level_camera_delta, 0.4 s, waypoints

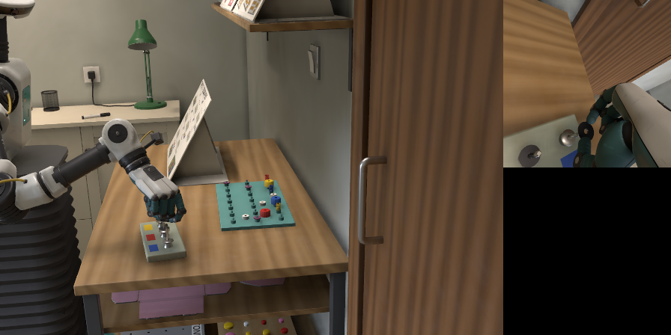R -212 514 1213, 0 100 0, 84 0 -55, 10, tips 16 29 107, 18 63 108, 6 45 64, -10 42 57, -21 41 52. Base. Camera 594, -1 30 95, 100 3 0

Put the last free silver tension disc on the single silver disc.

R501509501500500500490t499502498i501494497m500500500r500500501l500500500 B500500500
